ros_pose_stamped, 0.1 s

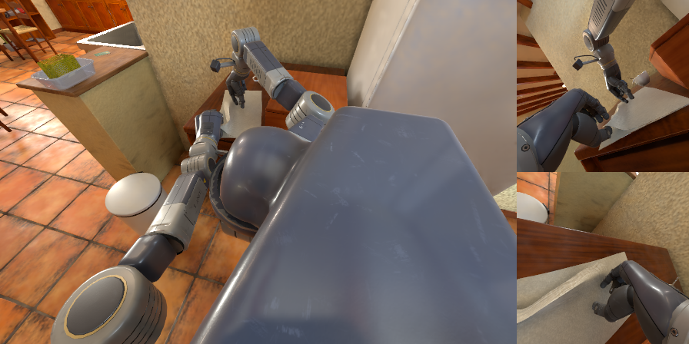R 313 -735 20, -20 8 -98, 75 -62 -20, 17, tips 15 24 124, 15 70 126, 6 43 74, -10 40 66, -21 39 59. L 324 -567 30, 22 -75 -63, -17 60 -78, 14, tips 15 -30 124, 21 -58 126, 4 -60 125, -12 -62 121, -27 -62 109. Camera 52 -78 428, 17 -62 -76, -96 -27 0
right_pose: {position: {x: 0.3134, y: -0.7345, z: 0.0199}, orientation: {x: -0.898, y: -0.427, z: 0.075, w: 0.079}}
right_gripper: {position: 0.0174}
right_thumb: {thumb_x: 0.0150, thumb_y: 0.0243, thumb_z: 0.1244}
right_index: {index_x: 0.0150, index_y: 0.0699, index_z: 0.1256}
right_middle: {middle_x: 0.0063, middle_y: 0.0434, middle_z: 0.0744}
right_ring: {ring_x: -0.0097, ring_y: 0.0399, ring_z: 0.0663}
right_little: {little_x: -0.0215, little_y: 0.0394, little_z: 0.0593}
left_pose: {position: {x: 0.3238, y: -0.5671, z: 0.0300}, orientation: {x: -0.126, y: 0.893, z: -0.428, w: 0.060}}
left_gripper: {position: 0.0137}
left_thumb: {thumb_x: 0.0155, thumb_y: -0.0304, thumb_z: 0.1240}
left_index: {index_x: 0.0210, index_y: -0.0584, index_z: 0.1256}
left_middle: {middle_x: 0.0040, middle_y: -0.0599, middle_z: 0.1252}
left_ring: {ring_x: -0.0122, ring_y: -0.0622, ring_z: 0.1214}
left_little: {little_x: -0.0274, little_y: -0.0624, little_z: 0.1092}

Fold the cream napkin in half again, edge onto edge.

right_pose: {position: {x: 0.3128, y: -0.7342, z: 0.0173}, orientation: {x: -0.897, y: -0.427, z: 0.076, w: 0.082}}
right_gripper: {position: 0.0181}
right_thumb: {thumb_x: 0.0151, thumb_y: 0.0237, thumb_z: 0.1244}
right_index: {index_x: 0.0151, index_y: 0.0711, index_z: 0.1261}
right_middle: {middle_x: 0.0062, middle_y: 0.0434, middle_z: 0.0738}
right_little: {little_x: -0.0211, little_y: 0.0395, little_z: 0.0589}
left_pose: {position: {x: 0.3232, y: -0.5650, z: 0.0276}, orientation: {x: -0.126, y: 0.893, z: -0.427, w: 0.060}}
left_gripper: {position: 0.0064}
left_thumb: {thumb_x: 0.0154, thumb_y: -0.0325, thumb_z: 0.1240}
left_index: {index_x: 0.0210, index_y: -0.0524, index_z: 0.1256}
left_middle: {middle_x: 0.0040, middle_y: -0.0549, middle_z: 0.1252}
left_ring: {ring_x: -0.0122, ring_y: -0.0582, ring_z: 0.1214}
left_little: {little_x: -0.0274, little_y: -0.0574, little_z: 0.1092}
